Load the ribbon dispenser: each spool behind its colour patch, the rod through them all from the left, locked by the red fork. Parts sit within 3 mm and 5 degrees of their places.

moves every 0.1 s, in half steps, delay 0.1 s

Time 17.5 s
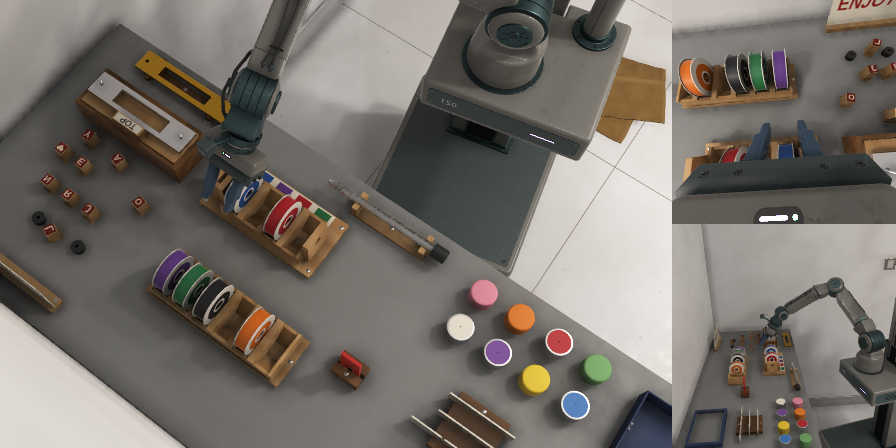C567 R446830393467581452418500558037e507750491

R438498404496500503500
R449498422
R462500447
R478500475498502502500
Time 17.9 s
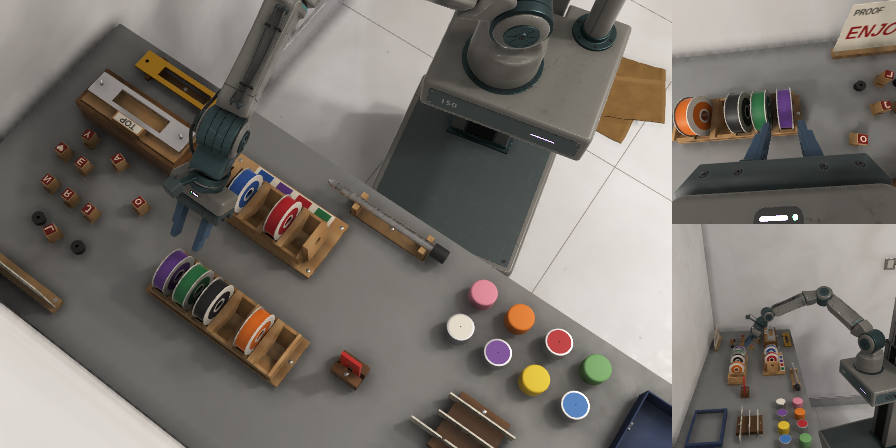C567 R435829377466581451418501557037e500761478

hold
R498498500498500502500
R500498500
hold
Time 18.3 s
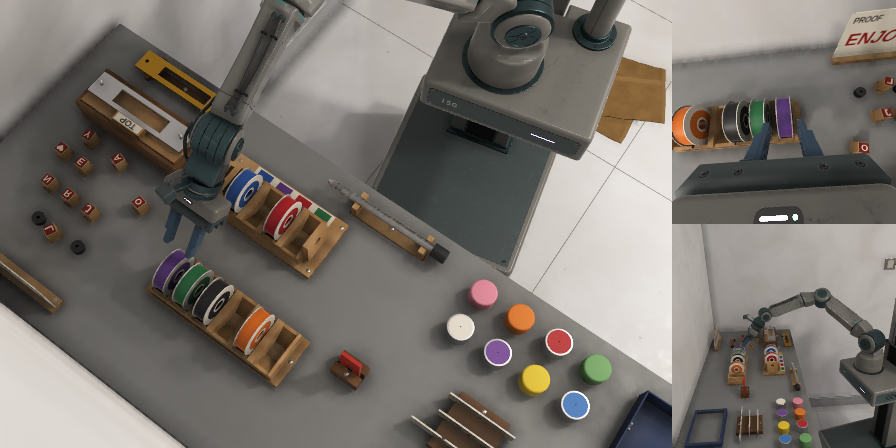C567 R434829376465580451418500558037e500761477

R499506494
R492518487
R487528480
R485534478
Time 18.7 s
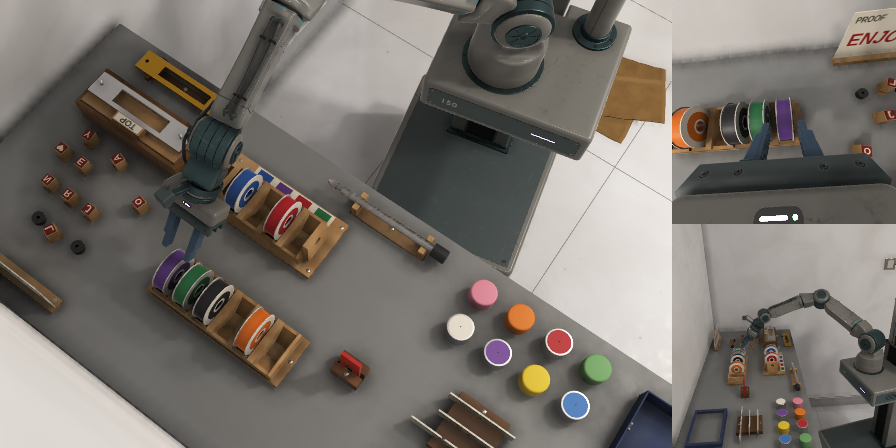C567 R433832374465580451418500558037e499764474

R487532480
R487528482
R490520487
R495510493
